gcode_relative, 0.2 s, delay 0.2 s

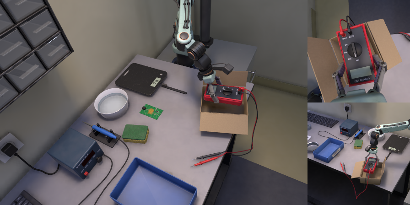R 348 315 102, -8 40 -91, 98 19 0, 71. Camera 909 484 731, -50 -44 -75, -51 84 -16

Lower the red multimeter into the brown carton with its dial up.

G91 G1 X0.0 Y0.0 Z0.0 A0.0 B0.0 C0.0 S60.0
